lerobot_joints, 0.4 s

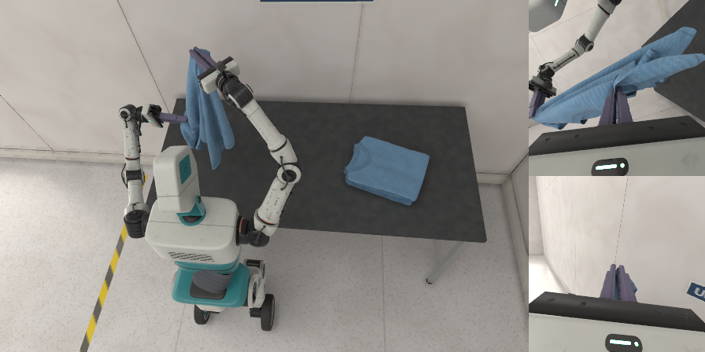R joints 153 26 -87 59 -60 52 11, 468 -32 1633, 71 70 -1, 70 -71 1, 7. L joints 65 25 -7 84 -60 90 -137, 470 101 1267, -11 -99 -2, 21 -1 -98, 4. Torso joints 313. Base. Camera -527 -461 2553, 50 14 -86, 11 -99 -9
{"right_j1.pos": 153.2, "right_j2.pos": 26.0, "right_j3.pos": -86.7, "right_j4.pos": 58.9, "right_j5.pos": -59.7, "right_j6.pos": 52.2, "right_j7.pos": 10.8, "right_grip.pos": 5, "left_j1.pos": 64.5, "left_j2.pos": 24.9, "left_j3.pos": -7.4, "left_j4.pos": 83.7, "left_j5.pos": -59.7, "left_j6.pos": 90.2, "left_j7.pos": -136.9, "left_grip.pos": 3, "t1.pos": 313.1, "forward.pos": 0.0, "left.pos": 0.0, "turn_left.pos": 0.0}

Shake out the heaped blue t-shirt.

{"right_j1.pos": 151.9, "right_j2.pos": 30.0, "right_j3.pos": -85.8, "right_j4.pos": 60.8, "right_j5.pos": -59.0, "right_j6.pos": 53.8, "right_j7.pos": 8.4, "right_grip.pos": 6, "left_j1.pos": 68.6, "left_j2.pos": 29.3, "left_j3.pos": -8.8, "left_j4.pos": 85.8, "left_j5.pos": -60.2, "left_j6.pos": 84.1, "left_j7.pos": -116.4, "left_grip.pos": 4, "t1.pos": 313.2, "forward.pos": 0.0, "left.pos": 0.0, "turn_left.pos": 0.0}
